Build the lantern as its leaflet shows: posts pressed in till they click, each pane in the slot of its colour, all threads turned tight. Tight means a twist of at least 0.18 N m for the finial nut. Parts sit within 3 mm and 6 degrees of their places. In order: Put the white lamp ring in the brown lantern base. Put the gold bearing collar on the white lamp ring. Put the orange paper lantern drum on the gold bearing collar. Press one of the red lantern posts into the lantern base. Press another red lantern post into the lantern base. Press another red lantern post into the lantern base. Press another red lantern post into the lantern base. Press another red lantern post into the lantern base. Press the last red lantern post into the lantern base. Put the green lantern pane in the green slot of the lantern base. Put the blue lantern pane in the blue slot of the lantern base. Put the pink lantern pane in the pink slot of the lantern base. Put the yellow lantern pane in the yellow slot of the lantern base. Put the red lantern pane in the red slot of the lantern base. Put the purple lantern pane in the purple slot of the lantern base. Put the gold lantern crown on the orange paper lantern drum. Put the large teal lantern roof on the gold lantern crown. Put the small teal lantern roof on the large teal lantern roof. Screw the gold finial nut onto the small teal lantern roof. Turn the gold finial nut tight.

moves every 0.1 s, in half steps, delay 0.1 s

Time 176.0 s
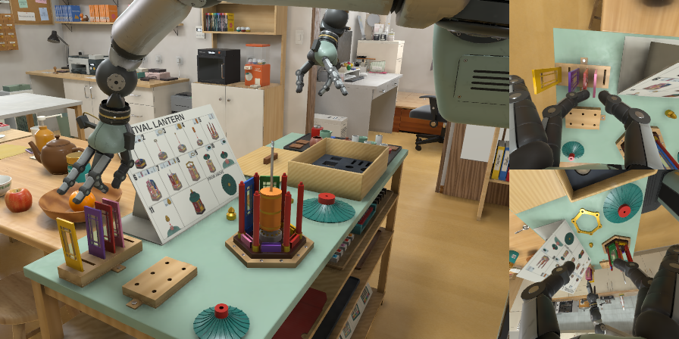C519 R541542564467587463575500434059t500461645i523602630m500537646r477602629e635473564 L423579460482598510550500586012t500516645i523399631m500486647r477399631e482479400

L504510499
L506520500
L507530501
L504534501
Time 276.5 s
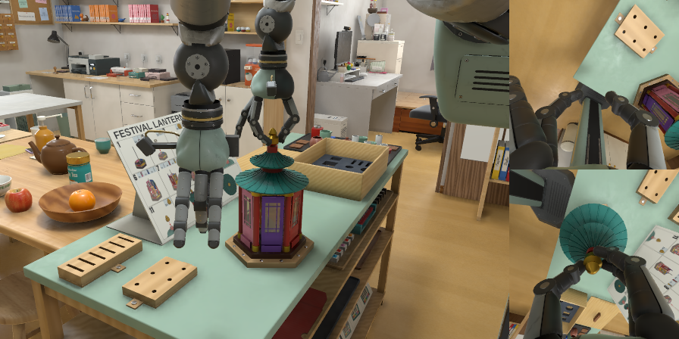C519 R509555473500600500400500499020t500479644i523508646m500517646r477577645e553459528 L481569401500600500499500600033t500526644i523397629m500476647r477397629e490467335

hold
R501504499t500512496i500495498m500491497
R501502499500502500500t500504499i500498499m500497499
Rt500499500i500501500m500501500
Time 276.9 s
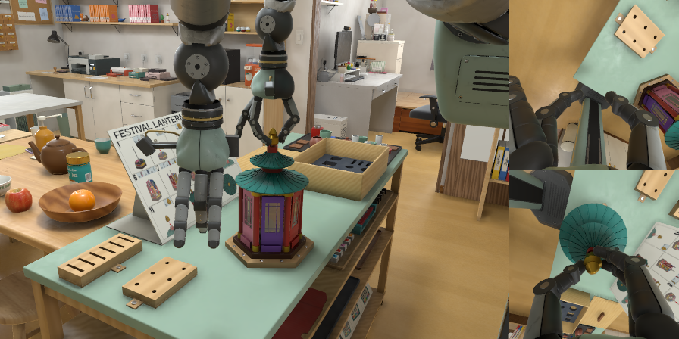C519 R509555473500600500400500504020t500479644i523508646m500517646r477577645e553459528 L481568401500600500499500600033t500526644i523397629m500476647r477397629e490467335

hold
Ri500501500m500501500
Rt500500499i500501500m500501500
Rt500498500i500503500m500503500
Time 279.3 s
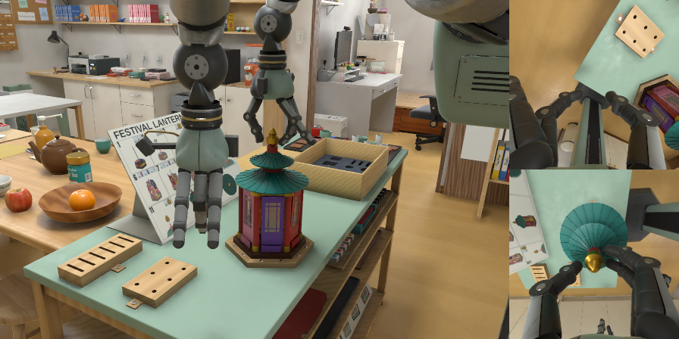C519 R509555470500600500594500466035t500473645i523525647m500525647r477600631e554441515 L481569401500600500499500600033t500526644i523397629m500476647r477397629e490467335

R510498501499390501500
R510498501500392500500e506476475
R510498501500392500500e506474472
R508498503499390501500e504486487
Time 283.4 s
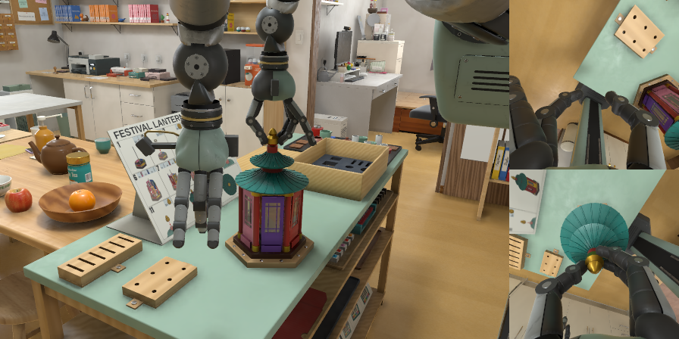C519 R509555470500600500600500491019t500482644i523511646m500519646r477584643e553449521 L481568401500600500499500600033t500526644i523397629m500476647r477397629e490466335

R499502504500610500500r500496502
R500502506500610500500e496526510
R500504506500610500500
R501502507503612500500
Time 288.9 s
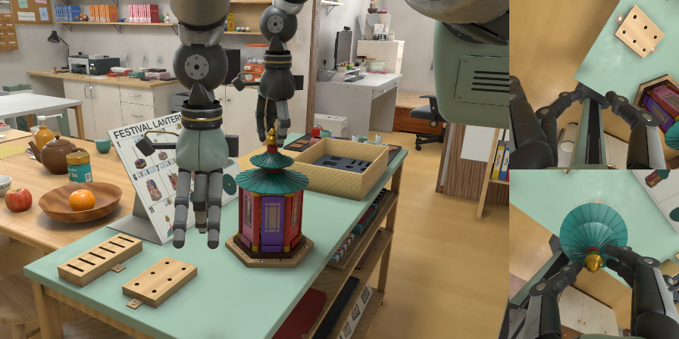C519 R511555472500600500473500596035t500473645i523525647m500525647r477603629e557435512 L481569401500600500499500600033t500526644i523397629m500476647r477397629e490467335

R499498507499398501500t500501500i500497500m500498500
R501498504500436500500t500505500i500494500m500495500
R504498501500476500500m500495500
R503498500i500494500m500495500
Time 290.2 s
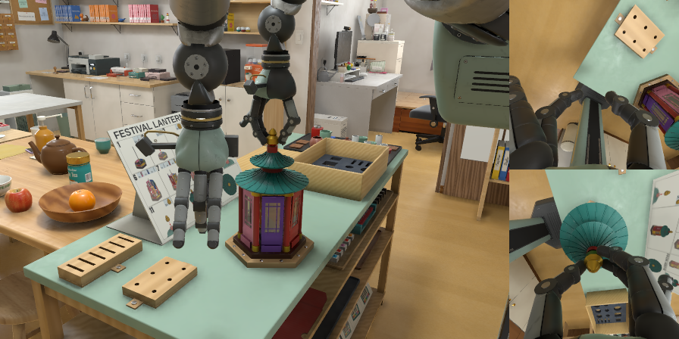C519 R511555473500600500417501556020t500480645i523513647m500518646r477601631e558433510 L480569401500600500499500600033t500526644i523397629m500476647r477397629e490467335

R504500499500536500500r500494505
R506504497501568501500r500494505
R506504494501590501500r500493505
R506502494500604500500t500512496i500492497m500489497
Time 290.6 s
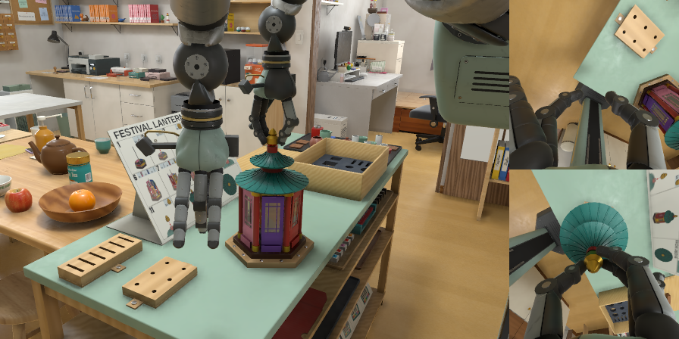C519 R511555473500600500435500576019t500481645i523512646m500517646r477594637e557434512 L481568401500600500499500600033t500526644i523397629m500476647r477397629e490467335

R503504494500610500500t500514495i500491496m500488496e490526518
R501504493501610499500t500515494i500489496m500486496r500497502
R500502494501610499500r500497502
R499502496501612501500i500490496
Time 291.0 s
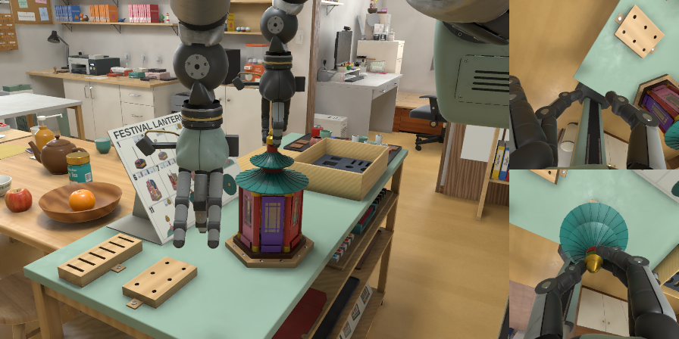C519 R512555471500600500509500600018t500481644i523512646m500517646r477589640e556439516 L481568401500600500499500600033t500526644i523397629m500476647r477397629e490467335

R497504497501612501500m500486495r500499500e489528511
R497504497500610500500
R496504499501612499500r500499500
R494504500501612499500r500496502
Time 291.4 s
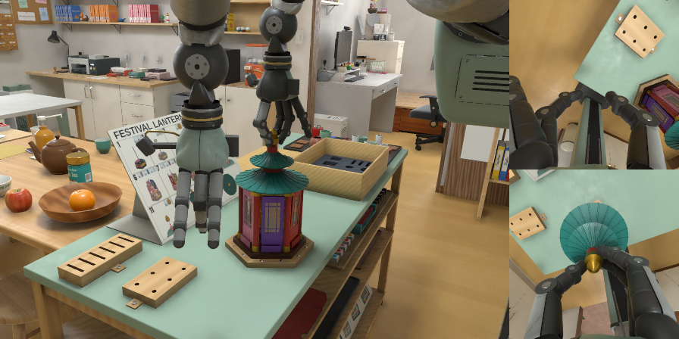C519 R511555470500600500573500568018t500481644i523512646m500517647r477586642e554445519 L481568401500600500499500600033t500526644i523397629m500476647r477397629e490466335

R494504503501610501500e492526509
R496504504501612501500r500495502
R497504506501612499500
R496504507501610499500r500497501
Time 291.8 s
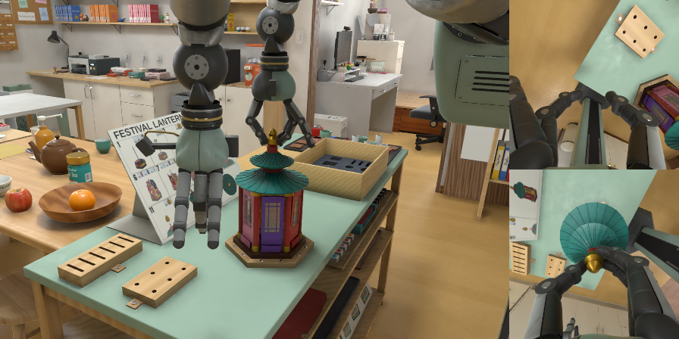C519 R509555470499600500598501481018t500482644i523512646m500517647r477582643e553450522 L481569401500600500499500600033t500526644i523397629m500476647r477397629e490467335

R497504508503610500500r500497501e493526510
R500504508501612501500e496524510
R501504510501610501500
R503504511500612500500e500508503
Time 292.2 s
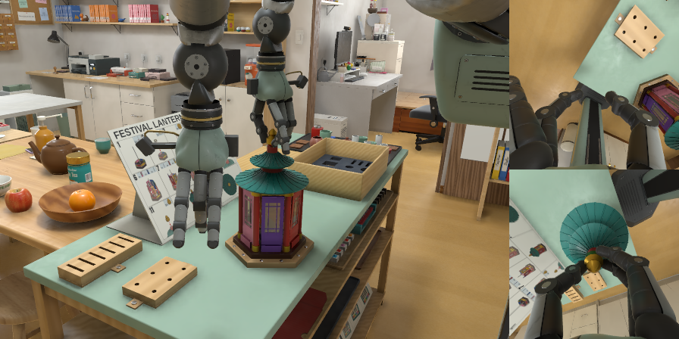C519 R508555470500600500553500415018t500482644i523512646m500517647r477578645e551456524 L480569401500600500499500600033t500526644i523397629m500476647r477397629e490466335

R504504510501610499500e500500500
R506504508503610500500e499508504
R507504510503610500500e501504504
R509504508500612500500e503506506
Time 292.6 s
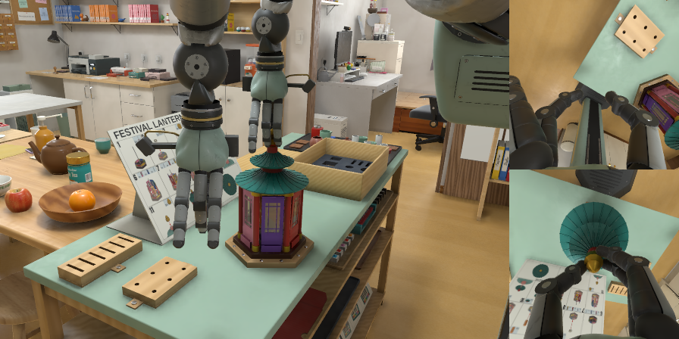C519 R507555472500600500473500404018t500482644i523512646m500517647r477578645e552457526 L481568401500600500499500600033t500526644i523397629m500476647r477397629e490466335

R510504507500612500500e503504506
R511504506501610499500e501502504
R511504503503612500500e500510506
R511504503503602500500e499520510
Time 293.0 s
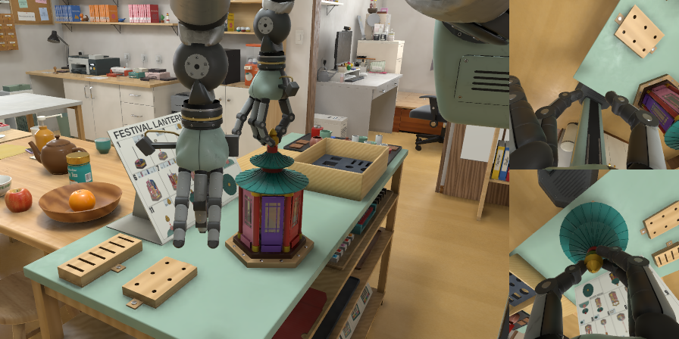C519 R509555473500600500410500456018t500482644i523512646m500517647r477578645e553457527 L481568401500600500499500600033t500526644i523397629m500476647r477397629e490466335

R508504500500564500500e499516507
R506504500500524500500
hold
hold
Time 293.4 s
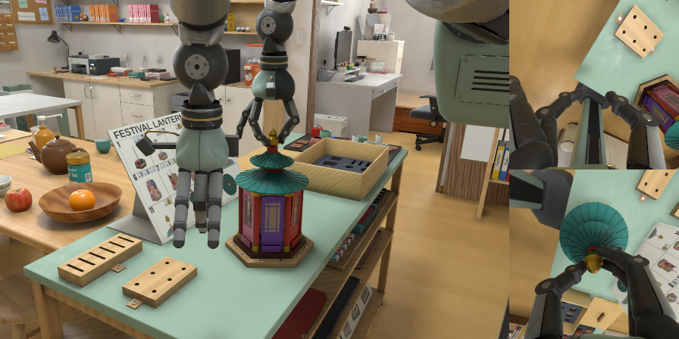C519 R509555474500600500400500504018t500482644i523512646m500517647r477578645e553459529 L481569401500600500499500600033t500526644i523397629m500476647r477397629e490467335

R504502501t500511496i500493497m500490496
Rt500504499i500497499m500496499
R503500500t500499500i500501500m500501500
hold
Rt500499500i500501500m500501500
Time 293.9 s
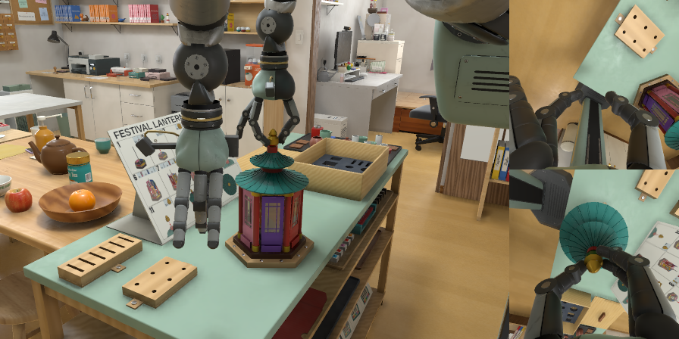C519 R509555474500600500400500505020t500480645i523513646m500518647r477578645e553459529 L481569401500600500499500600033t500526644i523397629m500476647r477397629e490467335

Ri500501500
R504500501t500497500i500504500m500503500r500502499
Rt500493500i500510500m500507500r500509495
Rt500490500i500514500m500508500r500514493
Rt500494500i500510500m500504500r500518489
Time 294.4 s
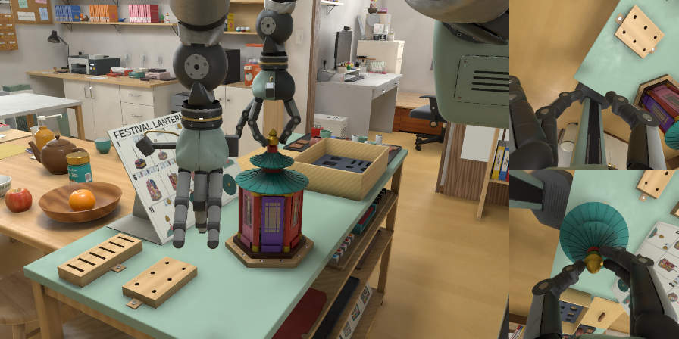C519 R510555474500600500400500504030t500476645i523519646m500523647r477582643e553459528 L481569401500600500499500600033t500526644i523397629m500476647r477397629e490467335

Rt500498500i500504500r500514491
R503498500500494500500t500501500r500511492
R500498500500466500500r500507495
R499498499499434501500r500504497
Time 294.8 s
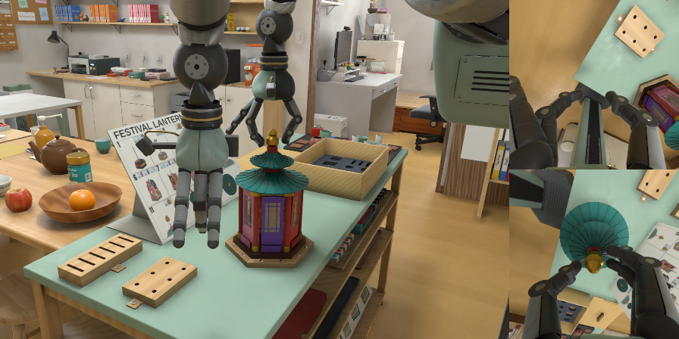C519 R510555474500600500400500499037t500472645i523526646m500526647r477600632e553459528 L481569401500600500499500600033t500526644i523397629m500476647r477397629e490467335

R499498499499410501500e500480489
R499498499500396500500
R497496497500390500500
R499498496497390500500e499478482
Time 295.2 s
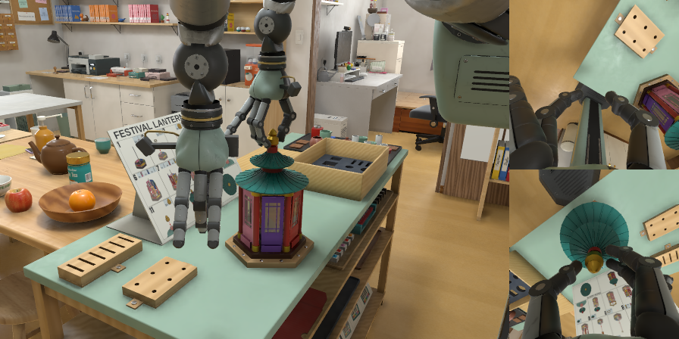C519 R509555473500600500417500444036t500472645i523526646m500526647r477602630e553455526 L481569401500600500499500600033t500526644i523397629m500476647r477397629e490467335

R499498496497390500500
R500498494500390500500
R503498494499388501500e497476477
R503498494497390500500
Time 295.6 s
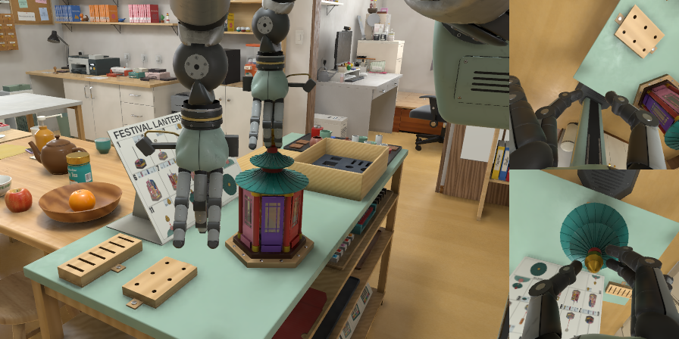C519 R508555472500600500497500400036t500472645i523526646m500526647r477602630e553450522 L481569401500600500499500600033t500526644i523397629m500476647r477397629e490467334

R504498493499388501500
R506498494499390501500e501474476
R508498497500392500500e503472475
R507498496500390500500e501474476
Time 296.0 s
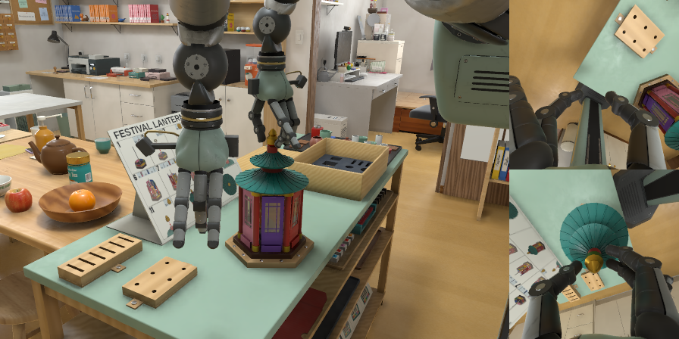C519 R508555470500600500572500430036t500472645i523526646m500526647r477602630e553444518 L481569401500600500499500600033t500526644i523397629m500476647r477397629e490467335

R508498497497388500500e504476479
R510498499497390500500e506476480
R511498500499392501500e506478480
R510498501499392501500e506478477
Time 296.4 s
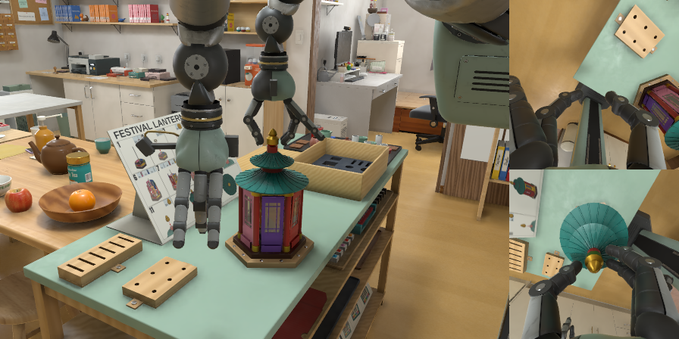C519 R510555470500600500600500506036t500472645i523526646m500526647r477602630e555438513 L481569401500600500499500600033t500526644i523397629m500476647r477397629e490467335

R510500504499388501500
R509498506500390500500e503494494
R507498507500390500500e501500504
R507500507497390500500e500504508
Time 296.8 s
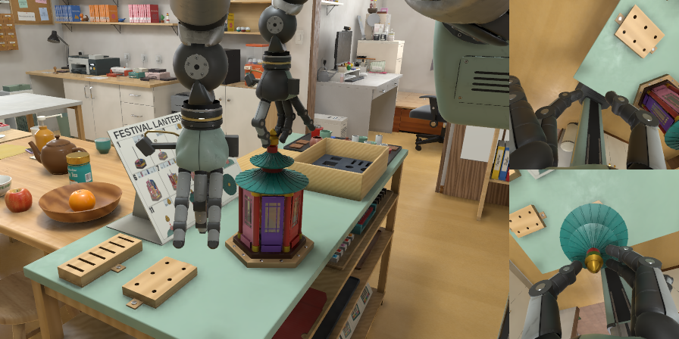C519 R511555470500600500562500579036t500472645i523526646m500526647r477602630e556434509 L481569401500600500499500600033t500526644i523397629m500476647r477397629e490467335

R506498508499392501500e500502506
R504498507499390501500e500504506
R504498507500390500500e499508510
R501498507500390500500e499506504
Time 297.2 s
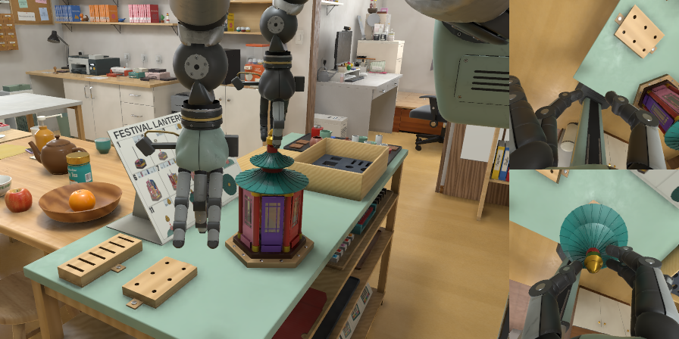C519 R511555472500600500484500599036t500472645i523526646m500526647r477602630e557434511 L481569401500600500499500600033t500526644i523397629m500476647r477397629e490466335

R499498507500388500500
R500500506499396499500t500501500i500499500m500498500
R500498503497436500500t500505500i500496500m500494500
R501498501499478501500
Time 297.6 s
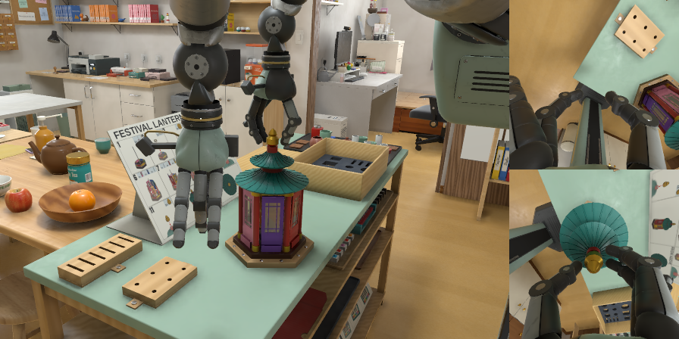C519 R511555473500600500423500564035t500473645i523526646m500526647r477602630e557433510 L481569401500600500499500600033t500526644i523397629m500476647r477397629e490467335

Rt500505500i500496500m500494500
Rt500505500i500496500m500494499
Rt500505500i500496500m500494499
Rt500505500i500496500m500499499
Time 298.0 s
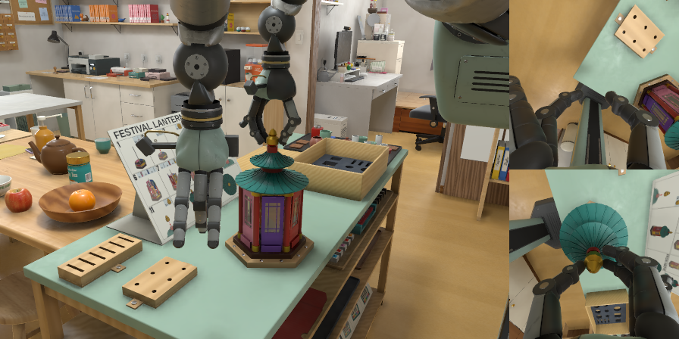C519 R511555473500600500417500556023t500478645i523521646m500519647r477602630e558433509 L481569401500600500499500600033t500526644i523397629m500476647r477397629e490467335

Rt500499500i500496500
Ri500496500
Ri500496500m500499500
Ri500496500m500499500
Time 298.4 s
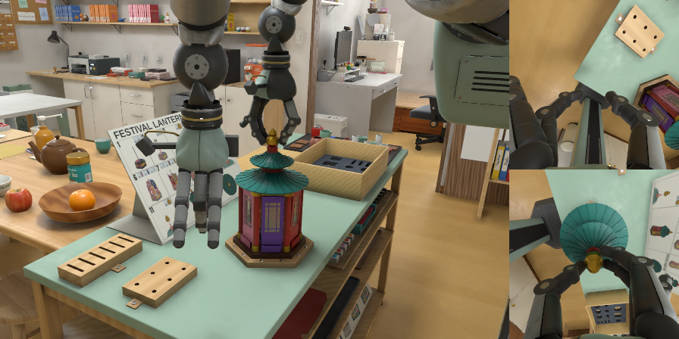C519 R511555473500600500417500556024t500478645i523515646m500520646r477602630e558433509 L481569401500600500499500600033t500526644i523397629m500476647r477397629e490467335

Ri500496500
Ri500496500
Ri500495500
Rt500504499i500498499m500497499
Rt500509497i500495497m500493498r500497502
R504500501500506500500t500508497m500494498r500493506
R506502500500536500500t500508497i500495498m500493498
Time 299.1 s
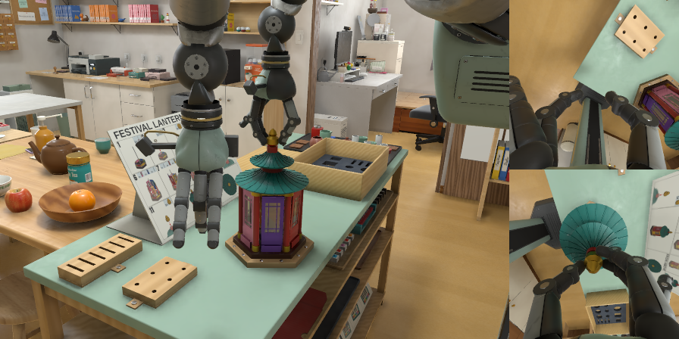C519 R510555473500600500417500556023t500479645i523511646m500519646r477601630e558433509 L480569401500600500499500600033t500526644i523397629m500476647r477397629e490467335

R507502499500568500500t500509497i500494498m500492498r500494505
R507502496500590500500t500509497r500493505
R506502494501602499500t500511496i500493497m500490497r500494504e490522516
R506502494501610499500t500512496i500492497r500495503e489524514
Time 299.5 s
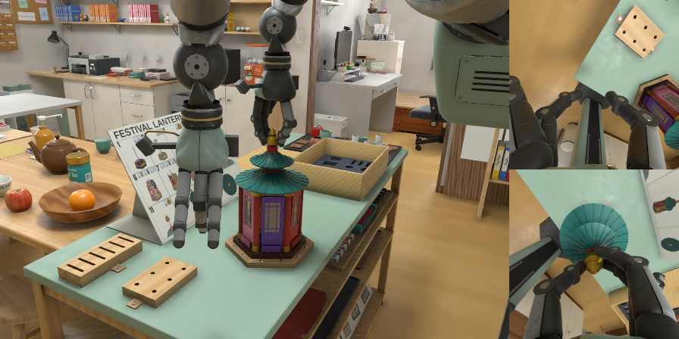C519 R511555472500600499450500586021t500480644i523511646m500518646r477594637e557436513 L481569401500600500499500600033t500526644i523397629m500476647r477397629e490467335

R504502493503610500500t500514495i500491497m500488496r500495503e490526516
R501502493501610501500r500494504e490528516
R500502494500610500500r500494503
R499502496500610500500i500491496
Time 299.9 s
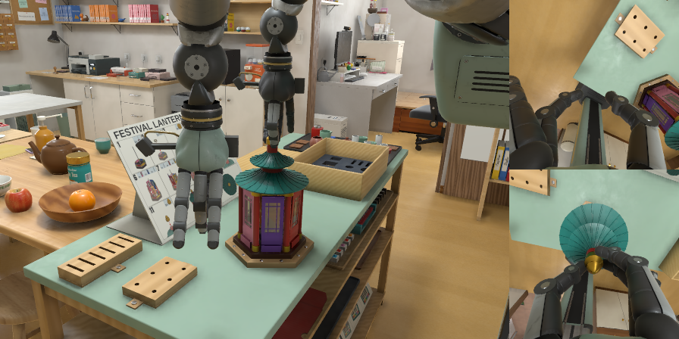C519 R511555471499600500530500595020t500481644i523510646m500518646r477587641e555440516 L481569401500600500499500600033t500526644i523397629m500476647r477397629e490467335

R499502496501612499500
R497502497501610499500r500496502e489528509
R496504499500612500500
R496502499501612501500
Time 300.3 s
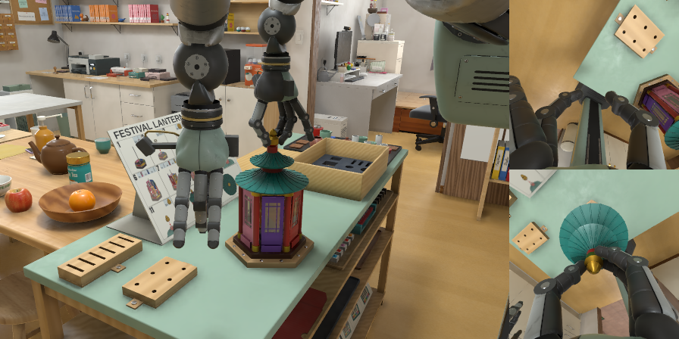C519 R510556470500600500591500543020t500481644i523510645m500518646r477582643e553446520 L481569401500600500499500600033t500526644i523397629m500476647r477397629e490467335

R496502501500612500500e490530510
R497504503500610500500
R496504504501610499500
R497504506501610499500e493526507
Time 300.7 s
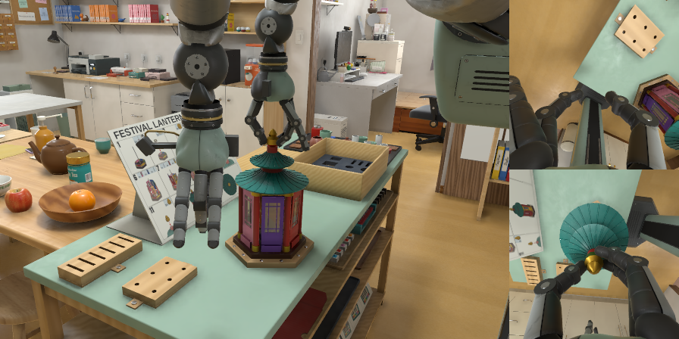C519 R509556470500600500592500461020t500481644i523510645m500518646r477579645e552452523 L481568401500600500499500600033t500526644i523397629m500476647r477397629e490466335

R499504507501610501500
R500502508501610501500
R501504507500610500500e499514507
R503504508500612500500e500502500
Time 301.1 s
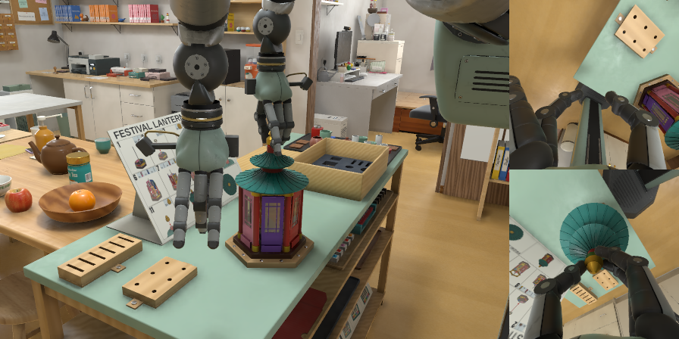C519 R508556471500600500534500406020t500481644i523510645m500518646r477579645e551457525 L481569401500600500499500600033t500526644i523397629m500476647r477397629e490467335

R503502508503610500500e500508506
R506504508501610499500e501504504
R507504507500610500500e503504506
R508502506501610501500i500492497m500487495r500499500e503504506
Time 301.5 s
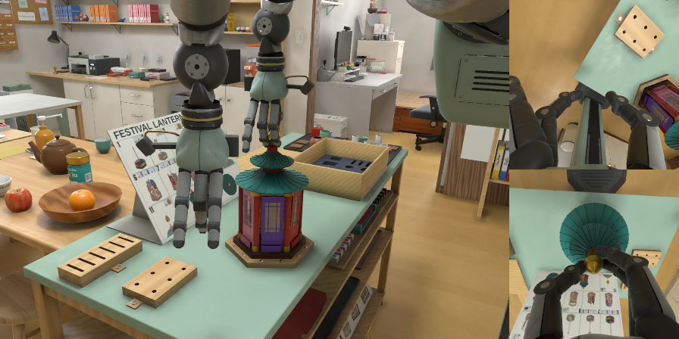C519 R508556472501600500453500412020t500481644i523510645m500518646r477579645e552458526 L481569401500600500499500600033t500526644i523397629m500476647r477397629e490466335

R509504506503612500500e501498501
R510504504501612499500e500504503
R511504503500602500500e500516508
R508504503501564501500e499516507
